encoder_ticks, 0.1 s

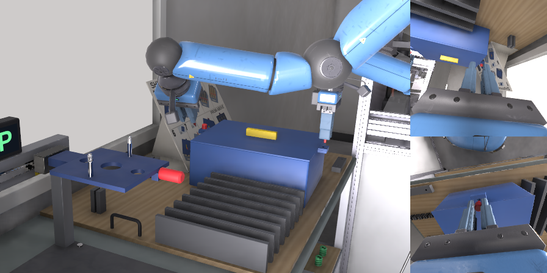R joints -43 14 94 0 -108 24, 400 79 184, 0 0 -100, -32 95 0, 15. L joints 39 36 61 45 -104 -95, 584 427 258, 30 -64 -71, 90 43 0, 16. Torso joints 825. Base. Camera -178 1218 549, 63 -71 -30, -74 -67 3
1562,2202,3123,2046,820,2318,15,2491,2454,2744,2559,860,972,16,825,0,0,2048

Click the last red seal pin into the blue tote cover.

1561,2203,3121,2046,821,2319,0,2491,2455,2740,2558,862,971,16,825,0,0,2048
